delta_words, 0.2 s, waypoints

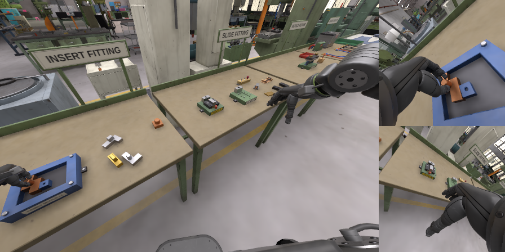R 308 267 348, 0 100 0, -12 0 99, 81, tips 13 -10 103, 18 89 104, 3 90 105, -11 90 102, -24 88 86. L -569 444 182, -3 100 5, 71 6 -70, 15, tips 13 -25 104, 19 -53 106, 6 -52 105, -9 -36 47, -18 -36 43. Base. Camera 507, 0 70 72, 100 0 0

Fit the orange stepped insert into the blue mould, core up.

R right 0 tipaway 0 L right 24 up 17 away 9 tipnear 1 cw 5 open 7t500505500i500495500m500494499r500500500l500500501 B500500500
